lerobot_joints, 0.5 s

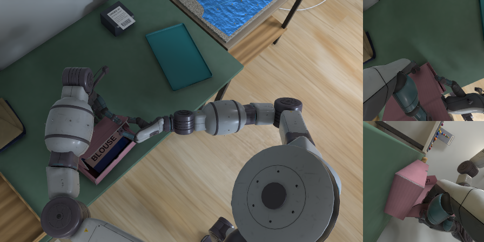R joints 45 49 -45 118 3 -5 -40, 701 -77 117, 98 17 -7, -17 98 7, 0, tips 22 52 150, 29 69 153, 6 71 154. L joints 107 18 -80 74 91 -103 56, 717 -28 177, -78 0 -63, -63 -1 78, 119, tips 21 36 139, 30 -150 140, 5 -151 140. Torso joints 450. Base. Camera 266 327 1509, 17 -37 -91, -77 -63 11
{"right_j1.pos": 45.5, "right_j2.pos": 48.8, "right_j3.pos": -45.4, "right_j4.pos": 118.5, "right_j5.pos": 2.9, "right_j6.pos": -5.3, "right_j7.pos": -40.1, "right_grip.pos": 0, "right_thumb_x.pos": 21.9, "right_thumb_y.pos": 52.0, "right_thumb_z.pos": 150.5, "right_index_x.pos": 29.1, "right_index_y.pos": 68.7, "right_index_z.pos": 152.7, "right_middle_x.pos": 5.7, "right_middle_y.pos": 70.8, "right_middle_z.pos": 153.5, "left_j1.pos": 106.5, "left_j2.pos": 18.3, "left_j3.pos": -79.7, "left_j4.pos": 73.5, "left_j5.pos": 90.7, "left_j6.pos": -102.6, "left_j7.pos": 56.1, "left_grip.pos": 100, "left_thumb_x.pos": 21.4, "left_thumb_y.pos": 36.0, "left_thumb_z.pos": 138.5, "left_index_x.pos": 30.0, "left_index_y.pos": -150.4, "left_index_z.pos": 139.7, "left_middle_x.pos": 5.5, "left_middle_y.pos": -151.1, "left_middle_z.pos": 140.5, "t1.pos": 450.0, "forward.pos": 0.0, "left.pos": 0.0, "turn_left.pos": 0.0}

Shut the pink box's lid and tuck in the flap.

{"right_j1.pos": 45.6, "right_j2.pos": 48.7, "right_j3.pos": -45.5, "right_j4.pos": 118.3, "right_j5.pos": 3.0, "right_j6.pos": -5.6, "right_j7.pos": -40.1, "right_grip.pos": 0, "right_thumb_x.pos": 30.7, "right_thumb_y.pos": 74.0, "right_thumb_z.pos": 140.5, "right_index_x.pos": 29.0, "right_index_y.pos": 52.8, "right_index_z.pos": 145.7, "right_middle_x.pos": 6.1, "right_middle_y.pos": 64.3, "right_middle_z.pos": 150.8, "left_j1.pos": 105.9, "left_j2.pos": 23.7, "left_j3.pos": -82.5, "left_j4.pos": 88.2, "left_j5.pos": 79.9, "left_j6.pos": -93.2, "left_j7.pos": 63.9, "left_grip.pos": 100, "left_thumb_x.pos": 21.2, "left_thumb_y.pos": 24.4, "left_thumb_z.pos": 144.4, "left_index_x.pos": 29.9, "left_index_y.pos": -140.5, "left_index_z.pos": 144.5, "left_middle_x.pos": 5.5, "left_middle_y.pos": -145.0, "left_middle_z.pos": 143.1, "t1.pos": 449.0, "forward.pos": 0.0, "left.pos": -0.1, "turn_left.pos": 0.0}
